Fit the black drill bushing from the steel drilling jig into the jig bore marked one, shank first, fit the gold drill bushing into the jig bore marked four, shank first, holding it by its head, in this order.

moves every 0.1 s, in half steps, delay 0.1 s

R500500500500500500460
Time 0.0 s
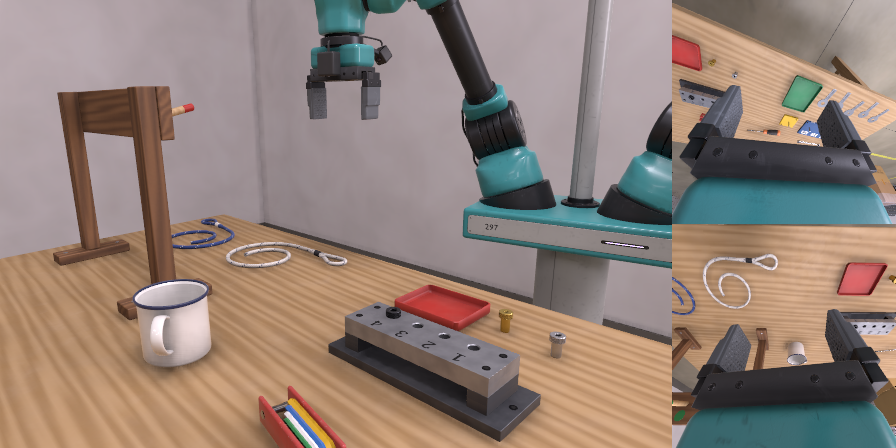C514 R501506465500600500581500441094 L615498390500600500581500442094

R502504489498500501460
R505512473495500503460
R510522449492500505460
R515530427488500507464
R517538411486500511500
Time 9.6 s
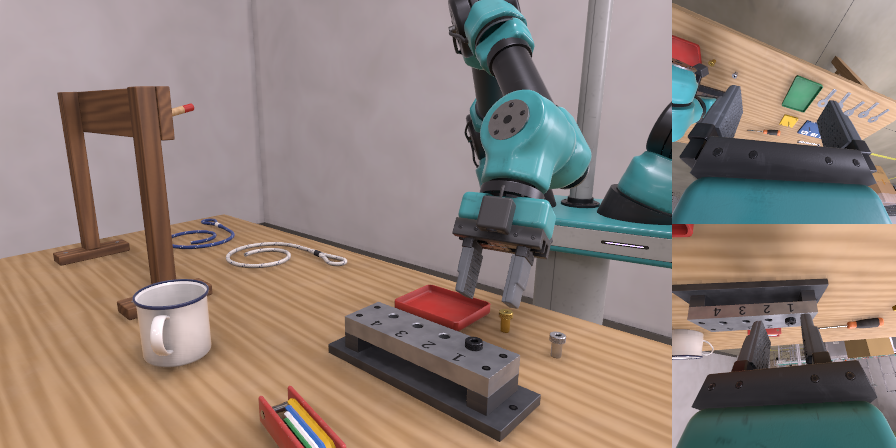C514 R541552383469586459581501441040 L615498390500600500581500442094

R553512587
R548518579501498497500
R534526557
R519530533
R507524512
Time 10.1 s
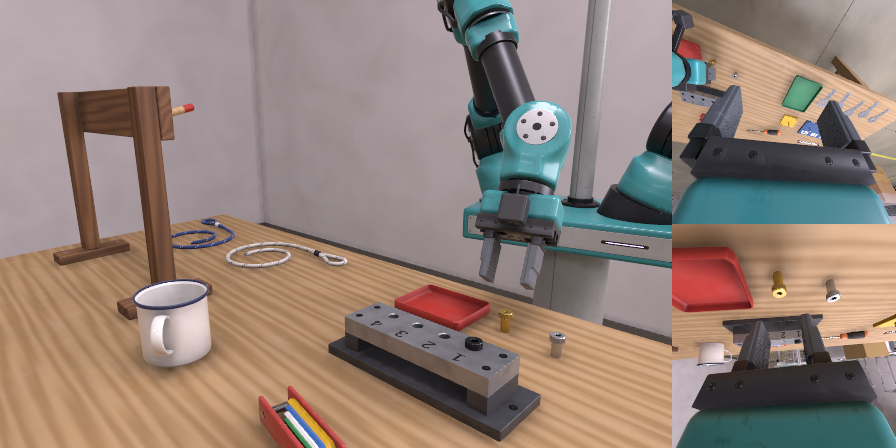C514 R552557401471586459581500442040 L615498390500600500581500442094

R500514504
hold
R500502500
hold
hold
hold
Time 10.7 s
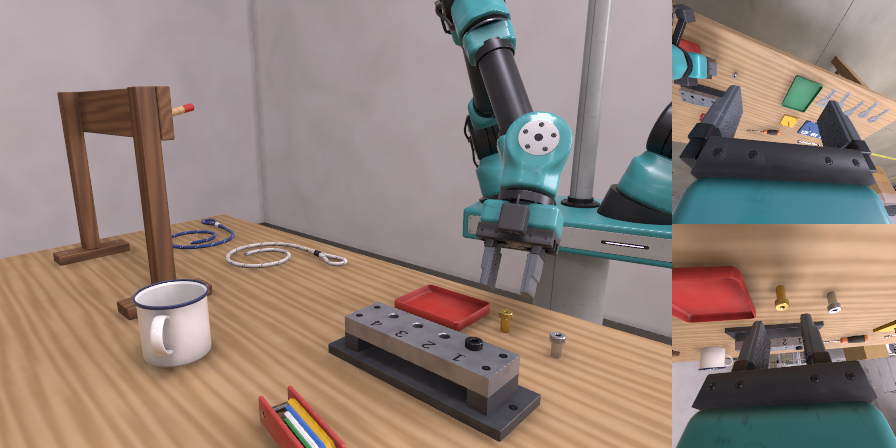C514 R552559401471587459581500442040 L615498390500600500581500442094

R495510492500500500492
R490522485
R493528488
R496524493
R498516497
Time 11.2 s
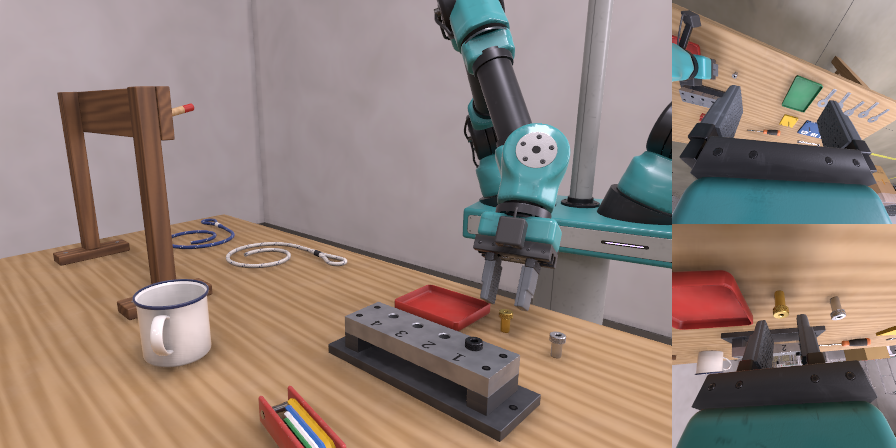C514 R551564399471587459581500442032 L615498390500600500581500442094

R499510498
hold
hold
hold
R500500500500500500468
hold
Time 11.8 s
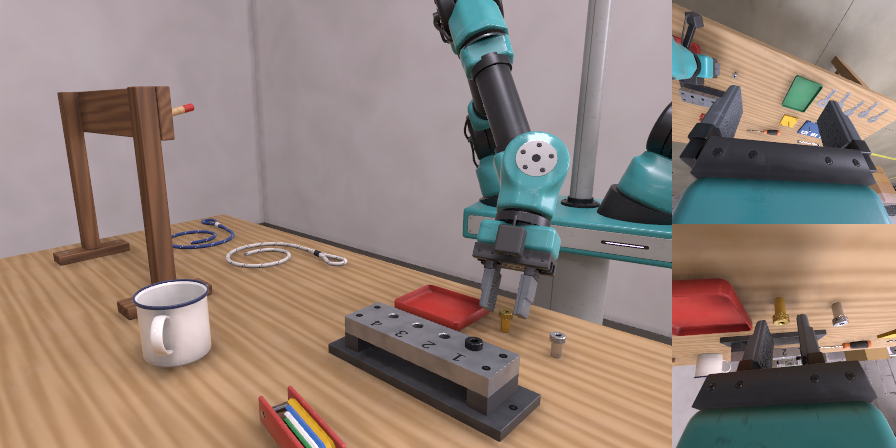C514 R550566399471587459581500442032 L615498390500600500581500442094

hold
hold
hold
hold
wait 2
R500482500
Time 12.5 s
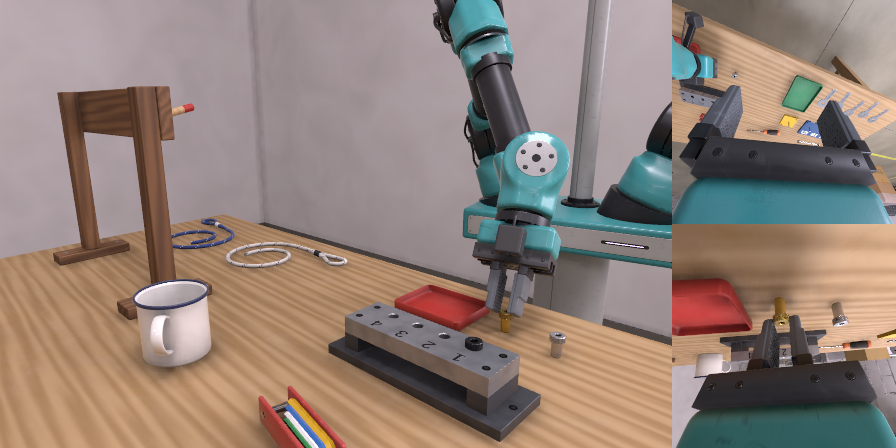C514 R550566399471587459581500442016 L615498390500600500581500442094

R497460499
R485432495
R468420487
R443432477
R420460470
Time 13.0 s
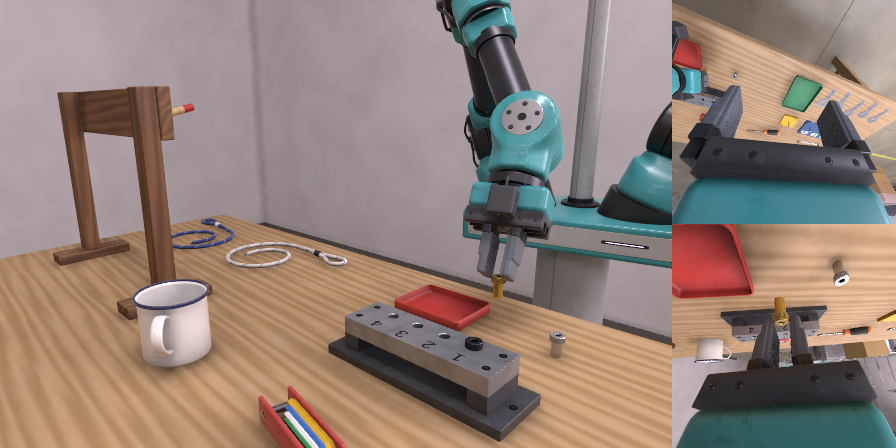C514 R543550396471587459582500442017 L615498390500600500581500442094

R405482466
R403494462
R401502463
R410504467
R431508473
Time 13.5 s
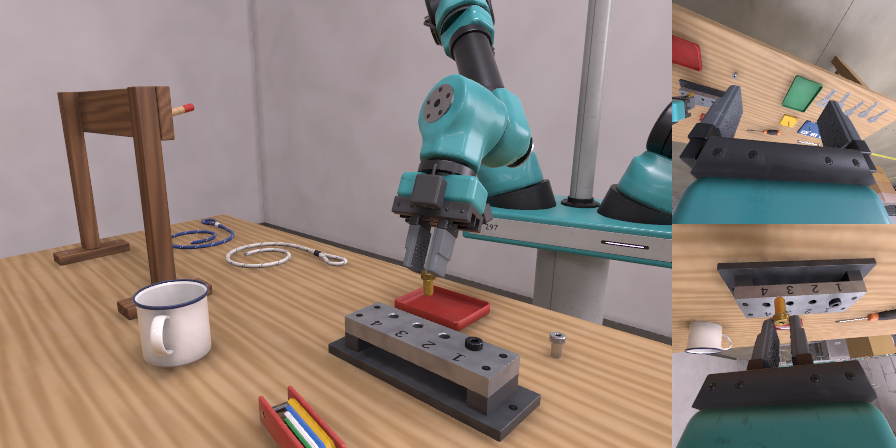C514 R518548387472587460581500442017 L615498390500600500581500442094

R455510481
R477508491
R491508496
hold
R500502500
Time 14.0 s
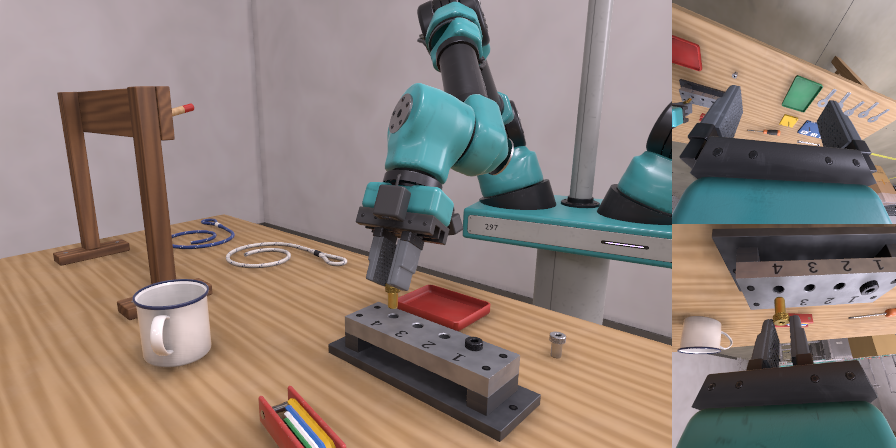C514 R511550385471587460581500442017 L615498390500600500581500442094

hold
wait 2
R501506502
R501514502
R501514502
R500510500
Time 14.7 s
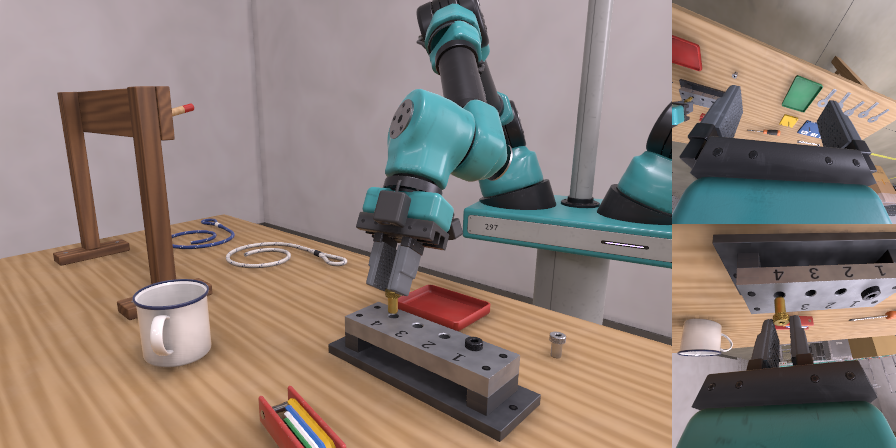C514 R512552385471587460581500442017 L615498390500600500581500442094

R500510500
R500512500
hold
hold
hold
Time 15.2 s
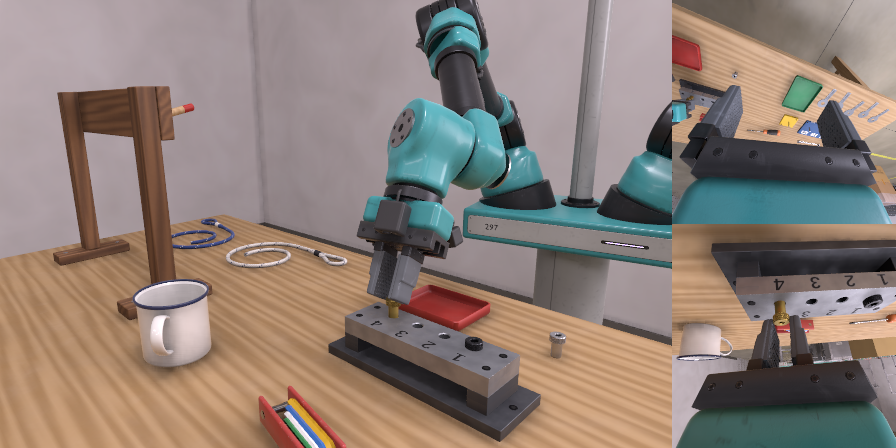C514 R512554385471587459581500442017 L615498390500600500581500442094

R500508500
R500516500
R500518500
R500514500
R500510500
R500506500
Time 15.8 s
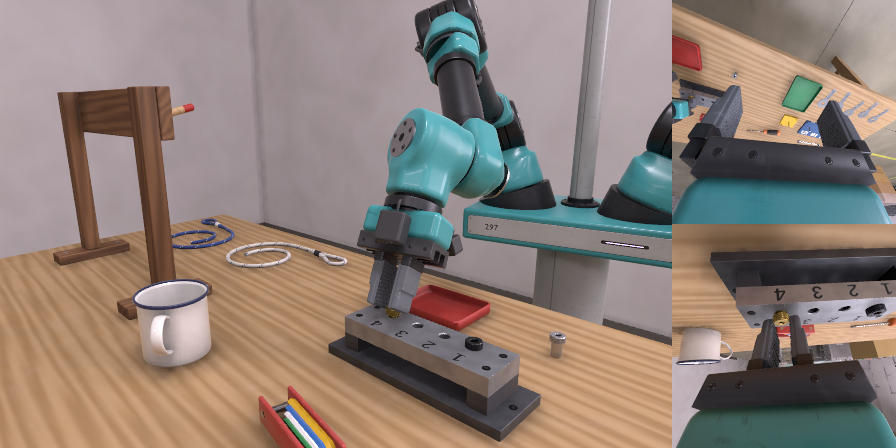C514 R512557385471587460581500442017 L615498390500600500581500442094

hold
hold
R500502500500500500515
hold
hold
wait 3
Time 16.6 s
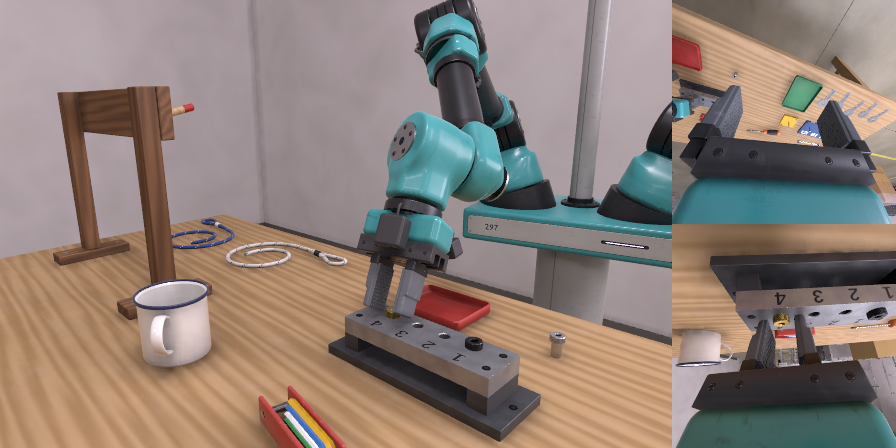C514 R512558385471587460581500442032 L615498390500600500581500442094

R500492500
R500476500
R505456508500500500528
R516438525
R527432539
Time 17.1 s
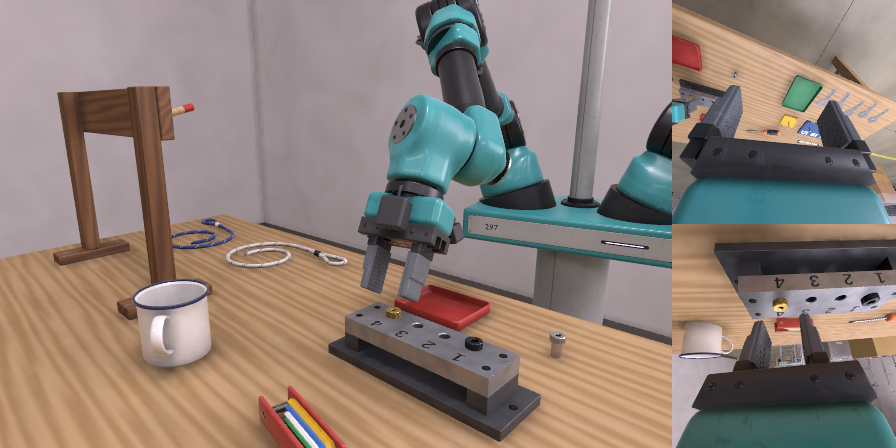C514 R513549387471587459581500442047 L615498390500600500581500442094

R533436545
R531450542
R520466532
R512482519
R508490509
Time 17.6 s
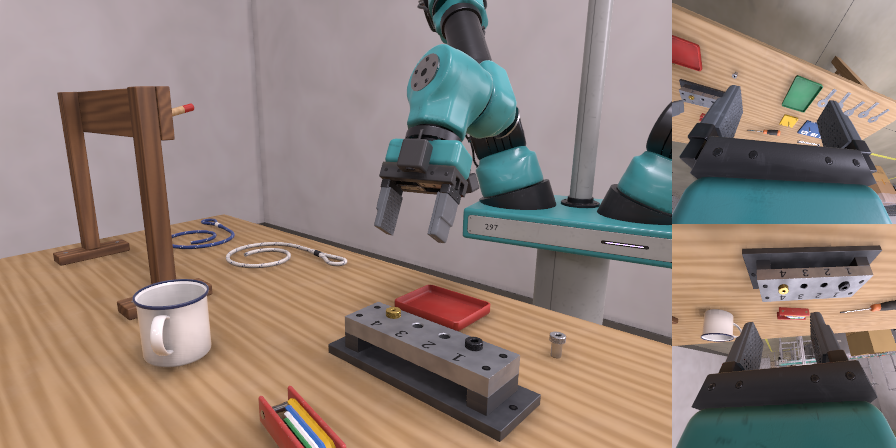C514 R520537397471587459581500442060 L615498390500600500581500442094

R505496504
hold
hold
hold
hold
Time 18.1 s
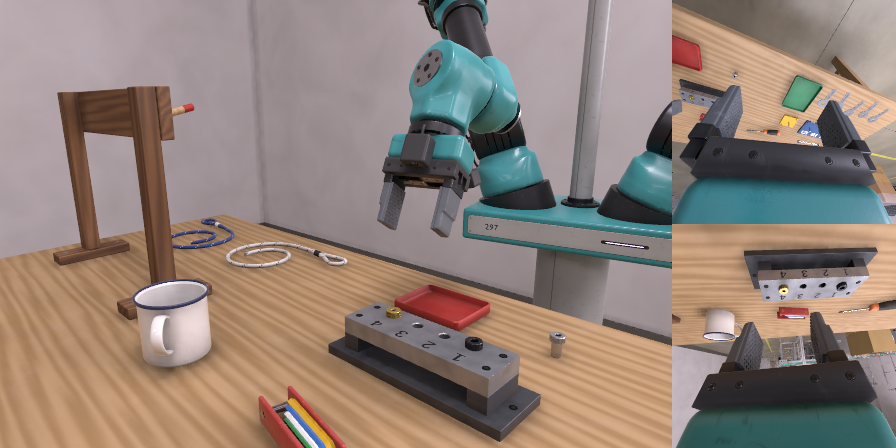C514 R520537397471587459581500442060 L615498390500600500581500442094

hold
hold
hold
hold
hold
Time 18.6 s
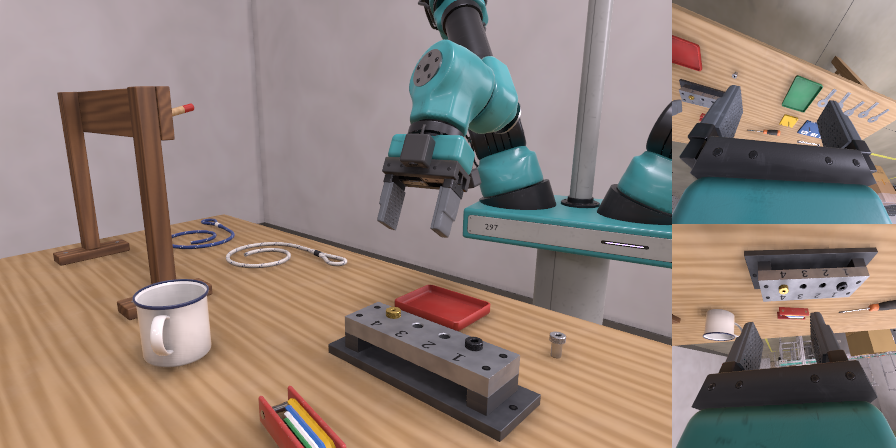C514 R520537397471587460581500442060 L615498390500600500581500442094

done
